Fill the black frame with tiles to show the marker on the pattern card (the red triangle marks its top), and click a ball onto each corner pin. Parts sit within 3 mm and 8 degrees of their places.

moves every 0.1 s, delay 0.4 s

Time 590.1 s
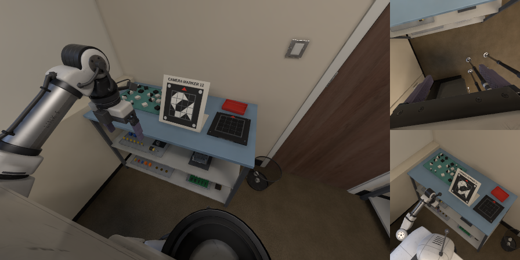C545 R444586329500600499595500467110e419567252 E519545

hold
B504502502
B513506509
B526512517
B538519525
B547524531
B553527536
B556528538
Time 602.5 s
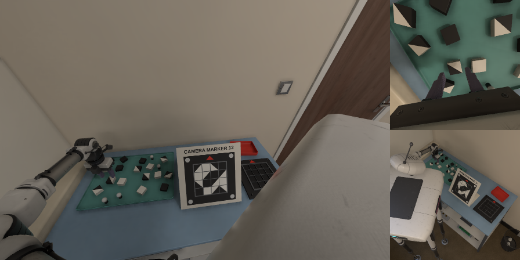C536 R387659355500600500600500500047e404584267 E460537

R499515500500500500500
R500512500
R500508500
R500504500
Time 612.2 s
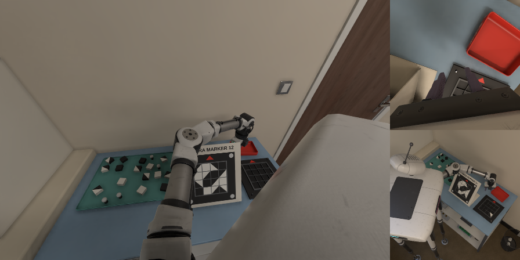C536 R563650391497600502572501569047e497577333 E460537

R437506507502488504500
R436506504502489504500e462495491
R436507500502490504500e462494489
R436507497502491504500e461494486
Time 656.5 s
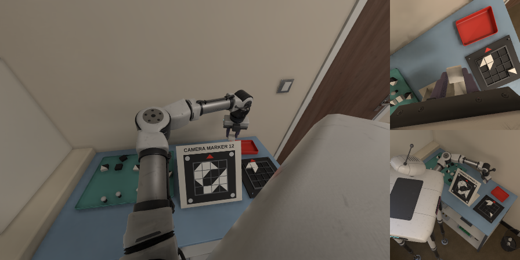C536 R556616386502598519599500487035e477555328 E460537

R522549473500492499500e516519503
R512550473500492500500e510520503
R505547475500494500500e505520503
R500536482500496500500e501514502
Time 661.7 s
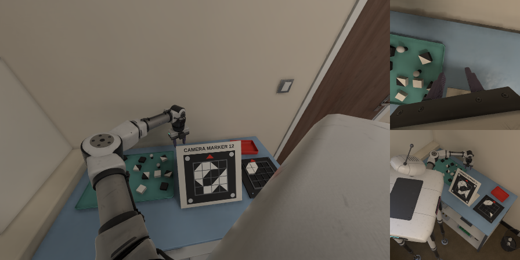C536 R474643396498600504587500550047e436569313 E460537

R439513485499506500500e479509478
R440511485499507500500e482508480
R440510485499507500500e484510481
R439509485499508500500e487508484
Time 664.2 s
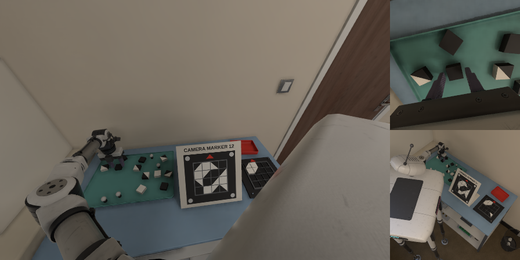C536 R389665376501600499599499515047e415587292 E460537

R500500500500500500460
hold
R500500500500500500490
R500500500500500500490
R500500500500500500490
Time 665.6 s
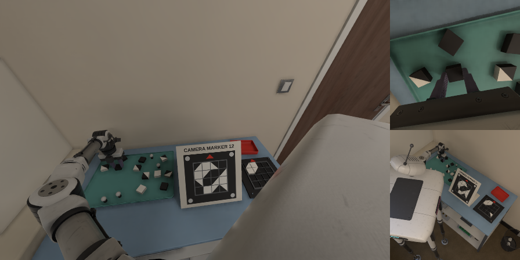C536 R389665376501600499599499515035e415587292 E460537

R541470461500508499500e484472453
R548478460499508499500e489474458
R551482461499508499500e493477464
R553485463499508499500e496481469
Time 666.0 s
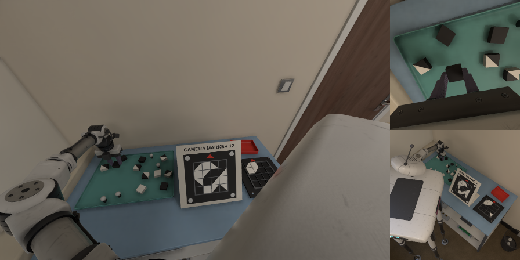C536 R393652370500600499599500511035e410577283 E460537

R555486464499507499500e498483473
R556488466499507499500e500484479
R557488468500507499500e502484485
R559489470500506499500e503486491
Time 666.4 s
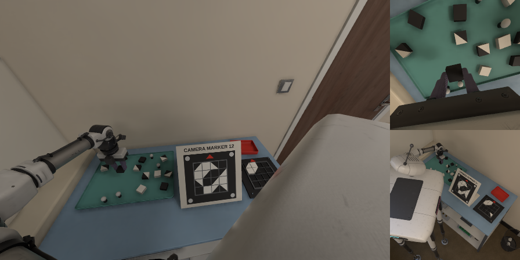C536 R414641352500600500600500498035e405565262 E460537

R560490472500506500500e503487497
R561492473499506500500e504488505
R562492475499505499500e502500513
R563493478500505499500e501510521
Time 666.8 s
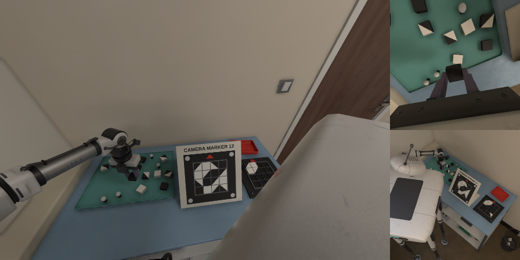C536 R434637339500600500599500489035e405559256 E460537

R564494481500504499500e505505531
R565496483500504499500e512496541
R566497485500503499500e518490548
R566498487500502499500e524493555
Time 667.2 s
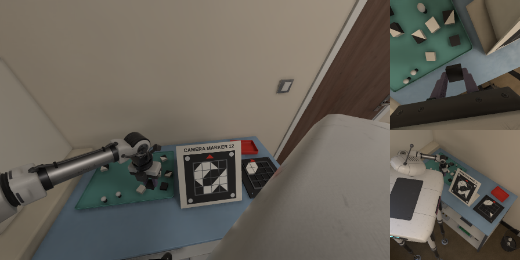C536 R460633327500600499598500482035e406555257 E460537

R567499489499502499500e528509564
R567501493e536513568
R567502496
R567503498
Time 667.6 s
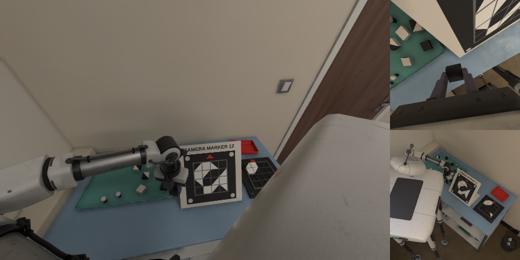C536 R489631319500600500597500476035e414553279 E460537

R567505500501499500500
R566507505501497500500
R565509509500496499500e564502539
R564510513500496499500
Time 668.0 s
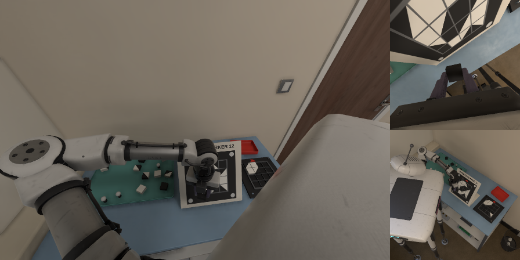C536 R514631316500600499597500475035e427556300 E460537

R563512517501495499500
R560514522501493499500
R557517527500491499500e555516516
R552519533500489499500e551516511
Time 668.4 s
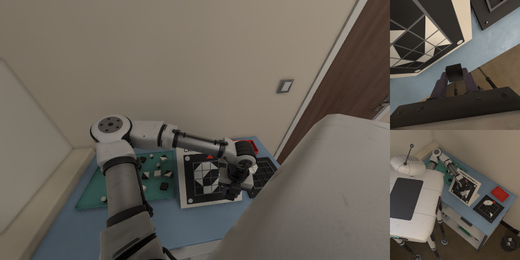C536 R541634317499600499598501478035e453556321 E460537

R547522538501488499500e546518507
R537528540501487499500e537523505
R526531538501487499500e528523503
R515526530501490499500
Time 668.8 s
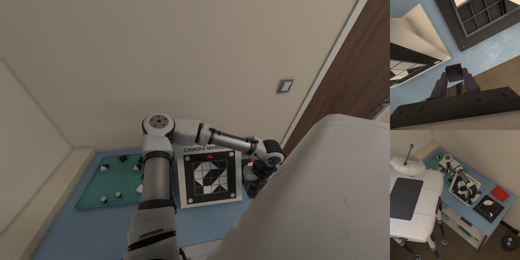C536 R570641327499600498599501490035e485564331 E460537

R507518520501494500500
R501509511
R499504504
hold
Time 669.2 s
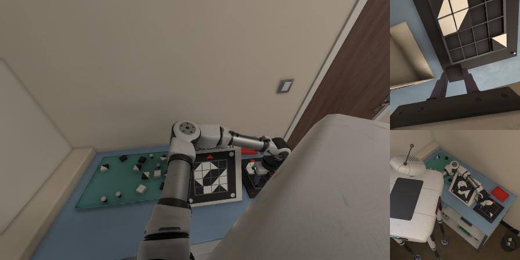C536 R583651340499600499600501506035e496571333 E460537

hold
hold
hold
R500505500
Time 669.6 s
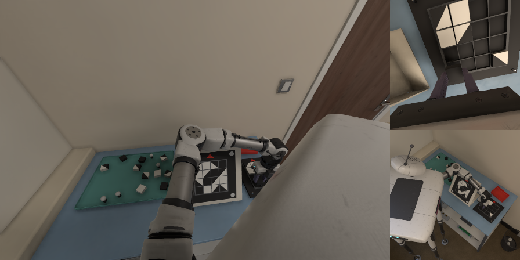C536 R585656346499600499599501511035e499574333 E460537

R500510500
R500511500
R500509500
R500508499
R500508500
R500506500
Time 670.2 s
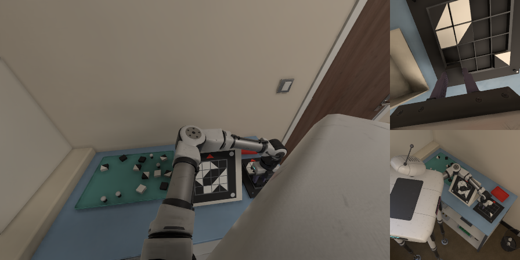C536 R585658346499600499599501511035e499576333 E460537

R500504500
R500502500
hold
hold
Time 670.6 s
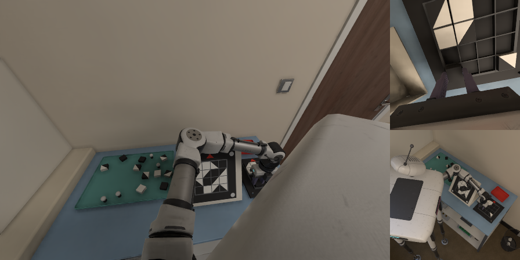C536 R585661346499600499599501511035e499578333 E460537

R500500500500500500514
R500500500500499500512
hold
hold
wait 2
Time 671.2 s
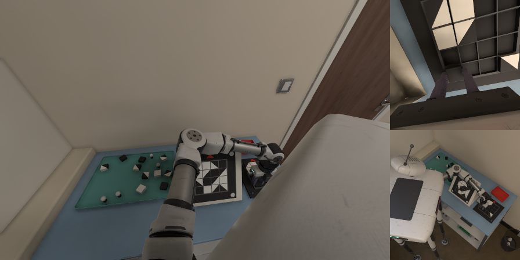C536 R585663345499600499599501511035e500578333 E460537

R500499500
R501491498e501493500
R500480494e496484499
R493468483500499499500e488477499
R482462473500498500500e476473498
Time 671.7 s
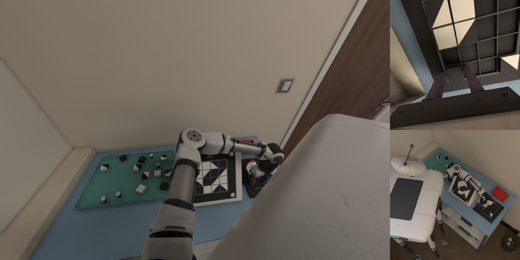C536 R585663346499600499599501512047e499578333 E460537

R469461468501498500500e466469496
R458467468501498501500e457470493
R450473471501498501500e451474490
R446476476501498501500e448475486
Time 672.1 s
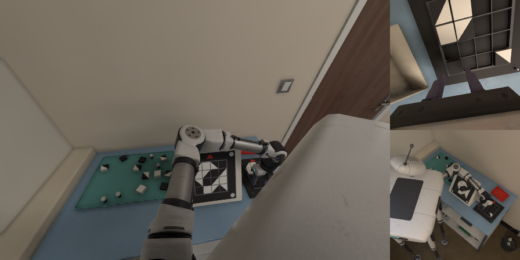C536 R583653341500600500599500513047e494570333 E460537

R443479480501498501500e445478482
R441481483501499501500e440492480
R439484487501499501500e436503477
R437486490502499501500
